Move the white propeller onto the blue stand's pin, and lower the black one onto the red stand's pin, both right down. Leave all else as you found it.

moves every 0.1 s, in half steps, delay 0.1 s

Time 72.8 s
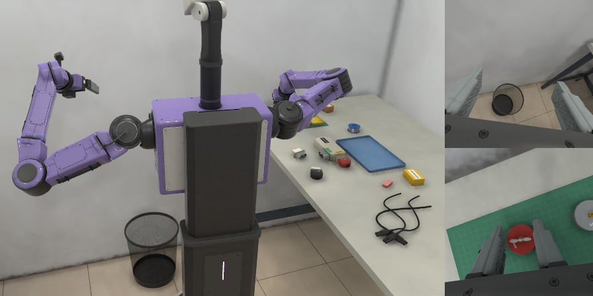C528 R569711733493586551599500513038e601637631 L378652637520558579598483489094e367674529

hold
R500500500500500500487
hold
hold
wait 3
R500484500
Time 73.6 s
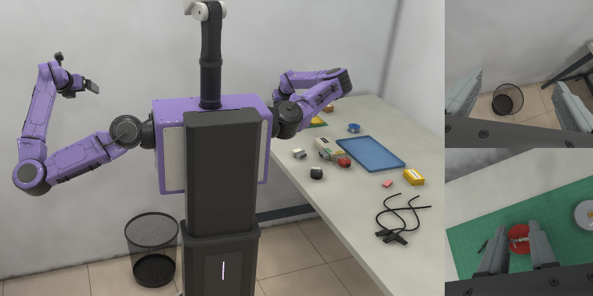C528 R569711733493586551599500513028e601637631 L378652637520558579598483489094e367674529

R501472494500498500500
R508462476500492500500
R516464448500484500500
R526476423500476500500
R529488409498470501500
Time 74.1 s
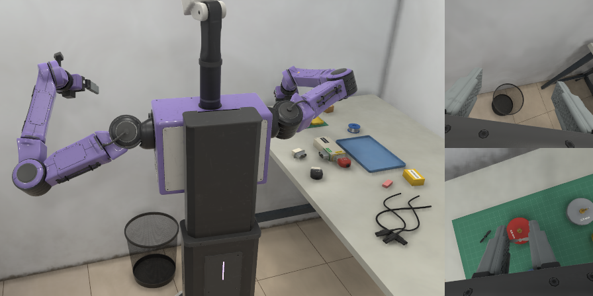C528 R570705729491586551598499519028e605636627 L377652637520558579598482488094e367674529

R527498410498470501500
R521504424498474501500
R512512449
R506520472498492501500
R502518489500496500500
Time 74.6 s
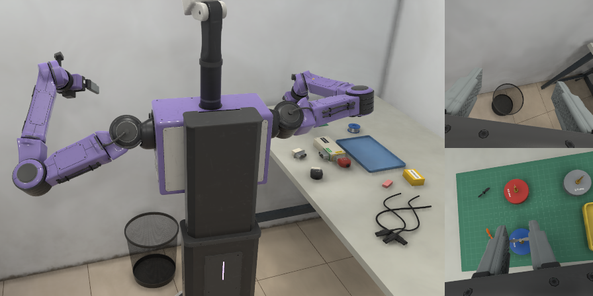C528 R575705713482586548594500535028e617644610 L378652637520558579598483488094e367674529

R501512497500498500500
hold
hold
hold
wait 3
R499500498
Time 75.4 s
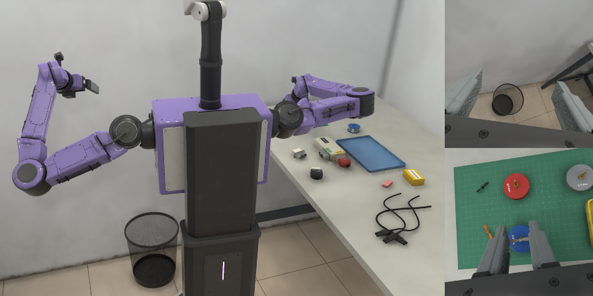C528 R575707712481586548593500536028e618646609 L378652637520558579598483489094e367674529

R499504498
R497506499
R500508500
R500506500
R500506500
R500506500
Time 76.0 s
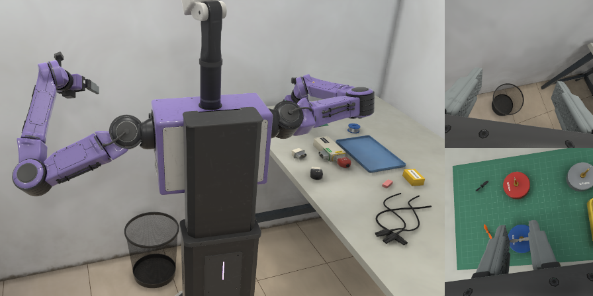C528 R575708712481586548593500536028e617646609 L378652637520558579598483489094e367674529

R500506500
R500506500
R500506500
R500506500
R500498500
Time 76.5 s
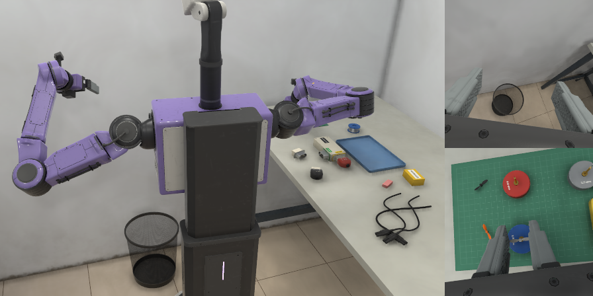C528 R575709712481586548593500536028e617646610 L378652637520558579598483489094e367674529

R500496500
hold
hold
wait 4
R500502500
hold
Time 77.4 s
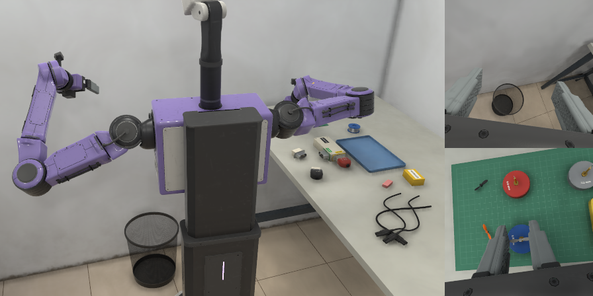C528 R575709712481586548593500536028e617646610 L378652637520558579598483489094e367674529

hold
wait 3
R500502500
R500504500
R500506500
R500506500
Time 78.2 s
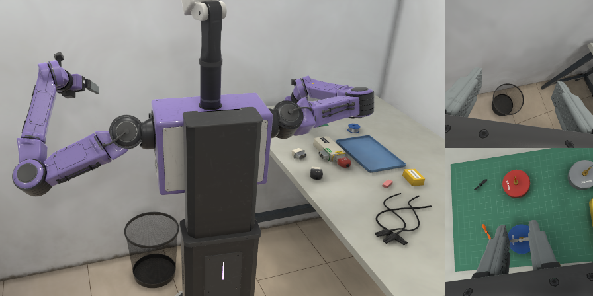C528 R575710712481586548593500536028e617645610 L378652637520558579598483489094e367674529

R500506500
hold
R500504500
R500504500
hold
hold
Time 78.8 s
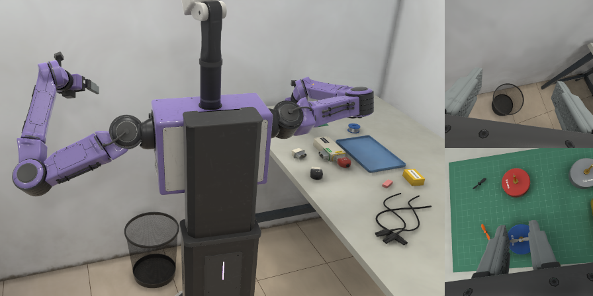C528 R575711712481586548593500536028e617645610 L378652637520558579598483489094e367674529

R500502500500500500510
hold
hold
hold
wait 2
R500482500
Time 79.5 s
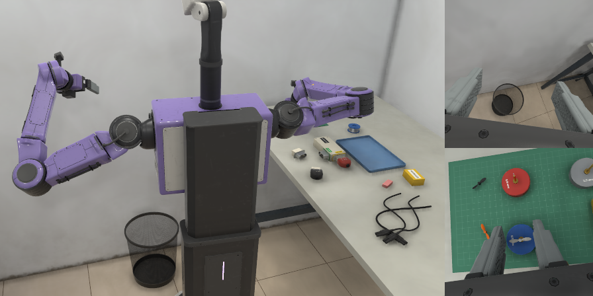C528 R575711712481586548593500536038e617646610 L378652637520558579598483489094e367674529

R497466502500498500500
R483458514500488500500
R464466526500478500500
R448480541500466500500
R439492550500460500500
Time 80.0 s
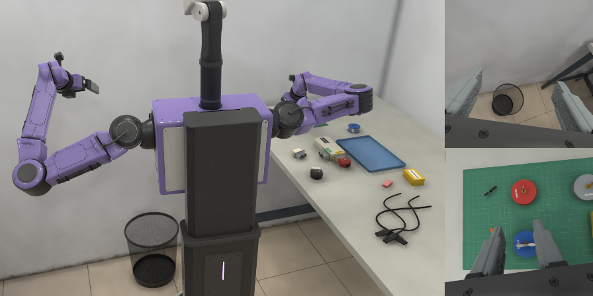C528 R572705714478586547590500544038e616643612 L378652636520558579598483489094e367674529

R436498552500458500500
R433498551500456500500
R435498550500456500500
R437502549500458500500
R447516540501466502500
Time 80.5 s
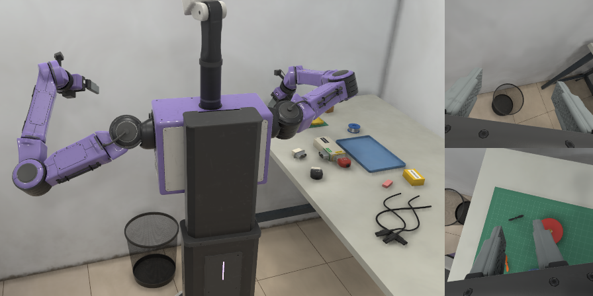C528 R558704725465586537572500569038e606637627 L378652637520558579598483489094e367674529

R461532528501476502500
R480540513501486502500
R492540506
R500528500
hold
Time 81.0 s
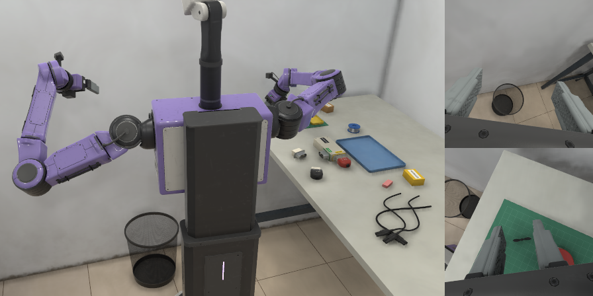C528 R551711730459586531561500579038e598640635 L378652637520558579598483489094e367674529

hold
hold
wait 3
R500512500
R498524501
R498530501
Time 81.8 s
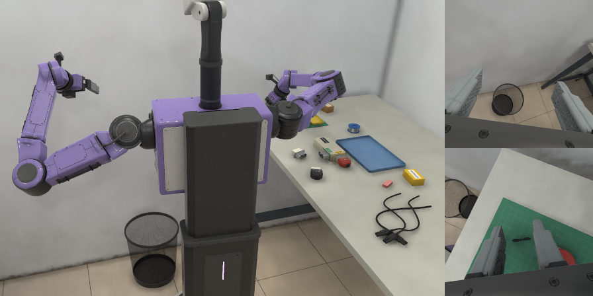C528 R552712730459586532561500579038e598641636 L378652637520558579598483489094e367674529

R498526501500498500500
hold
R502508499
R502502499
hold
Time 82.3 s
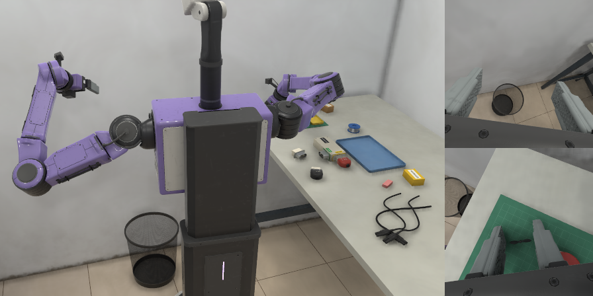C528 R551717730459586531561500580038e597643637 L378652637520558579598483489094e367674529

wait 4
R500500500500500500487
hold
hold
hold
R500500500500500500496
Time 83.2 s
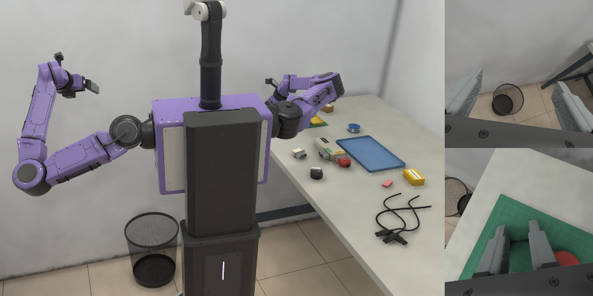C528 R551717730459586531561500580028e597643637 L378652637520558579598483489094e367674529

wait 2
R500484500
R500464500
R506436501500502500500
R510426501500506500500
R517438503500518500500
R523464506500532500500
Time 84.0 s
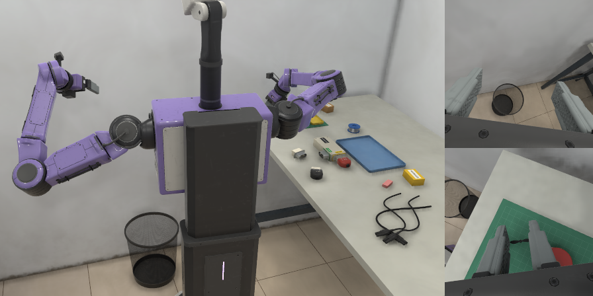C528 R552709730459585532562500579028e598640635 L378652637520558579598483489094e367674529

R530486509500542500500
R535496510500546500500
R537498509500546500500
R540498510500546500500
R542500509500546500500
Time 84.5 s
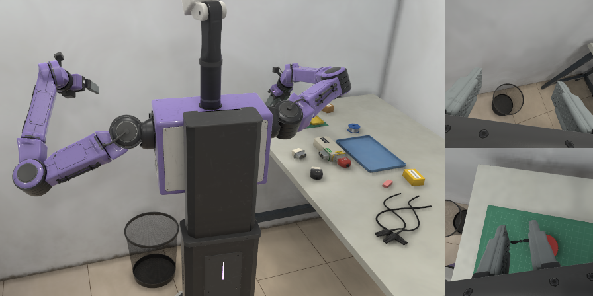C528 R558704732469585542581500559028e601636632 L378652637520558579598483489094e367674529

R540502507499546498500
R539502508499544498500
R535506506499540498500
R525514505500528500500
R513522501
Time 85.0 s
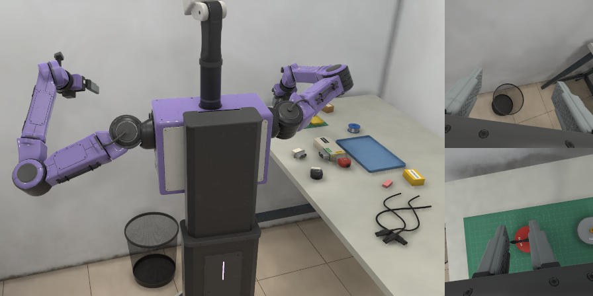C528 R567704733485586549596500530028e601633630 L378652637520558579598483489094e367674529

R503518501
hold
R500504500
hold
hold
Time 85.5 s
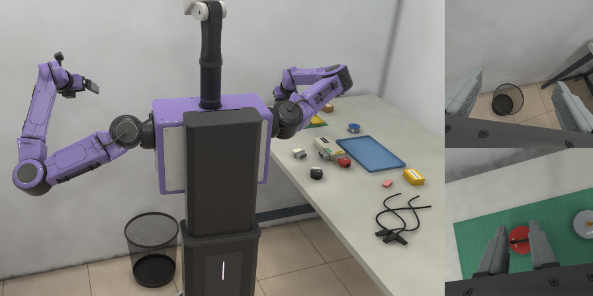C528 R568707734488586550597500523028e601634631 L378652637520558579598483489094e367674529

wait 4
R500502500
R500504500
R500506500
R500506500
R500506500
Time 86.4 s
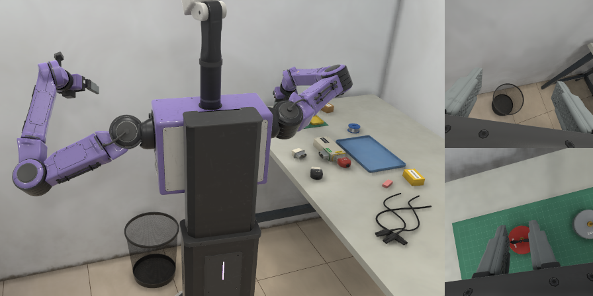C528 R568708734488586550597500524028e601634631 L378652637520558579598483489094e367674529

R500506500
R500506500
R500506500
hold
R500506500
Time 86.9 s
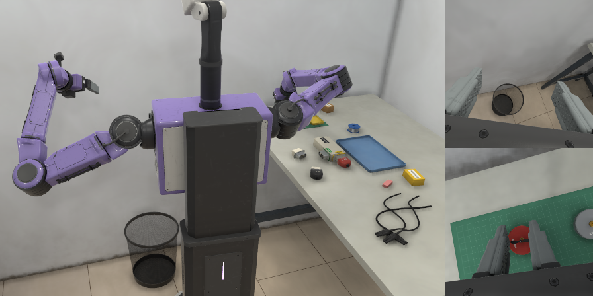C528 R568709734488586550597500524028e601634631 L378652637520558579598483489094e367674529

R500506500
hold
hold
R500500500
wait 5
R500500500500500500510
hold
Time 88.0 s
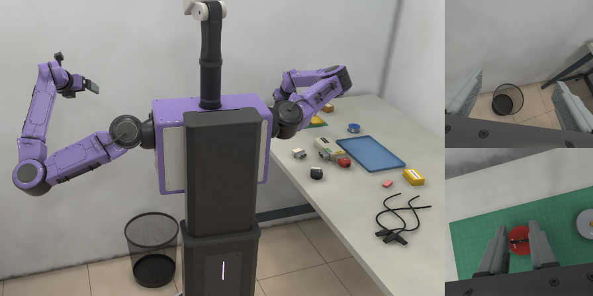C528 R568710734488586550597500524028e601635631 L378652637520558579598483489094e367674529

hold
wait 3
R502480499
R502460496500500500504
R504434481
R507424464500500500505
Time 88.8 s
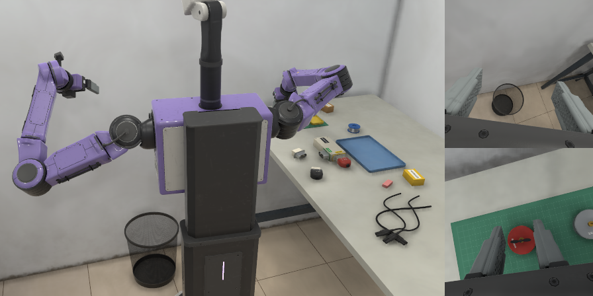C528 R569707734488586550597500524042e601634631 L378652637520558579598483489094e367674529

R512420446
R514424438500502500503
R514436438
R511446447
R508468466
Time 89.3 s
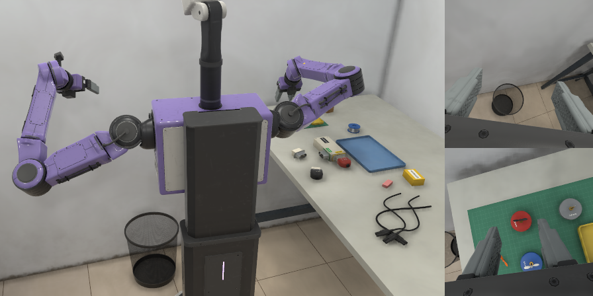C528 R571692723488585551597500523050e610632619 L378652637520558579598483488094e367674529

R503484483
hold
hold
hold
hold
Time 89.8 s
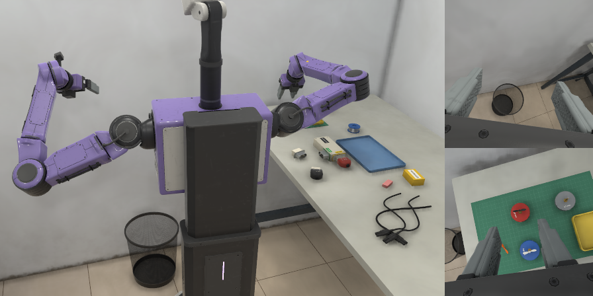C528 R572688719488586550597500523050e613633615 L378652637520558579598483489094e367674529

hold
hold
hold
hold
hold
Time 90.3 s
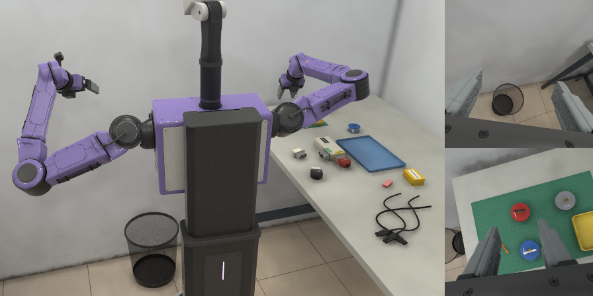C528 R572687719488586550597500523050e612633615 L378652637520558579598483489094e367674529

hold
hold
hold
hold
hold
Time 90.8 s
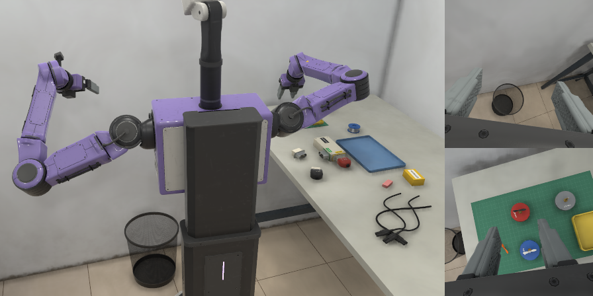C528 R572687719488586550597500523050e612633615 L378652637520558579598483489094e367674529

done
